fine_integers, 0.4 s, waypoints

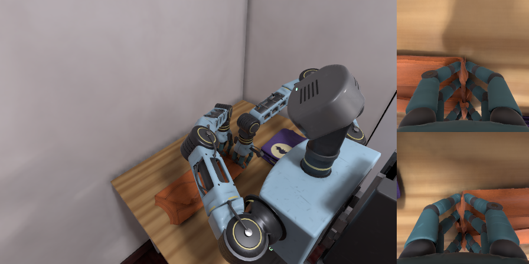R 362 -100 18, 4 7 -100, -5 100 6, 1, tips 18 -9 131, 19 8 131, -19 7 132, -19 -11 132. L 473 -91 17, -4 6 -100, 5 -100 -6, 2, tips 19 10 130, 19 -9 130, -19 -8 131, -19 9 132. Base. Camera -58 407 737, 64 -44 -63, -62 -78 -9
36222,-9980,1779,-801,30955,991,120,1836,-947,13134,1857,794,13110,-1857,703,13188,-1857,-1080,13228,47333,-9142,1737,-30766,-868,658,229,1862,986,13042,1857,-863,13028,-1857,-842,13139,-1857,931,13213,0,0,0

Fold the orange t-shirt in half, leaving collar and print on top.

36263,-10530,3197,-937,30975,81,0,1840,2286,10887,1857,-3473,9336,-1857,-3668,9210,-1857,3609,9231,47354,-9636,3170,-31352,-868,678,0,1855,-2046,11027,1857,3330,9487,-1857,3421,9333,-1857,-3485,9274,-14,-2,0
